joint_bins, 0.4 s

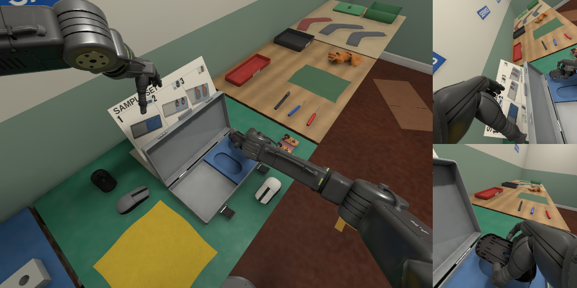R joints 43 26 -68 80 4 -57 117, 623 -95 73, 35 42 -84, 78 -63 0, 33, tips 14 8 96, 13 69 95, 6 38 53, -8 36 47, -19 35 43. L joints 121 51 -112 119 74 -64 65, 512 157 377, 0 0 -100, -99 15 0, 81, tips 13 10 103, 18 -89 104, 3 -90 105, -11 -90 102, -24 -88 86. Torso joints 820. Base. Head 0 52. Camera 129 1 683, 61 0 -79, 0 -100 0

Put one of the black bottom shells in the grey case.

128 121 126 112 128 133 124 58 128 128 128 128 128 128 128 128 128 128 128 128 128 128 128 128 128 128 128 128 128 128 255 128 128 128 128 128 128 128 128 128 128 128 128 128 128 128 128 128 128 128 128 128
